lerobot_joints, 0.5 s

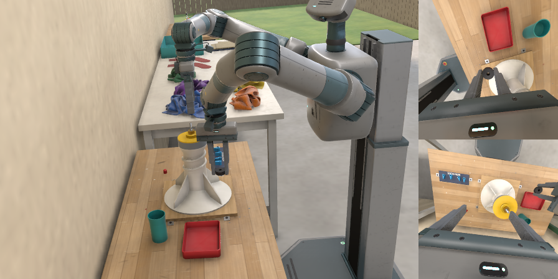R joints 114 20 -94 95 -67 92 -105, 569 -38 363, -1 0 -100, 0 100 0, 128. L joints 128 34 -135 126 106 -57 157, 483 192 201, -1 0 -100, 99 -13 -1, 32. Torso joints 638. Base. Camera 495 1435 869, 1 -91 -41, -100 2 -8
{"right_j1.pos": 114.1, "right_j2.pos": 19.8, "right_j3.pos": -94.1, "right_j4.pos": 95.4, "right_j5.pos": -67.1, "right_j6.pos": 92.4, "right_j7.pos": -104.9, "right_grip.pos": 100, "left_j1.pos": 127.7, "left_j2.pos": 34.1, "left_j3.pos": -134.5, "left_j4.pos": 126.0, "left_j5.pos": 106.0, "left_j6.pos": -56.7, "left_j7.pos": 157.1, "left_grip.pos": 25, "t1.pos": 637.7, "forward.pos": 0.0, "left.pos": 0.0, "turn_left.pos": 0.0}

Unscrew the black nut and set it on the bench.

{"right_j1.pos": 109.5, "right_j2.pos": 11.3, "right_j3.pos": -96.4, "right_j4.pos": 91.9, "right_j5.pos": -71.1, "right_j6.pos": 86.9, "right_j7.pos": -101.1, "right_grip.pos": 100, "left_j1.pos": 100.6, "left_j2.pos": 50.0, "left_j3.pos": -124.5, "left_j4.pos": 130.6, "left_j5.pos": 77.4, "left_j6.pos": -65.7, "left_j7.pos": 146.8, "left_grip.pos": 0, "t1.pos": 637.5, "forward.pos": 0.0, "left.pos": 0.0, "turn_left.pos": 0.0}
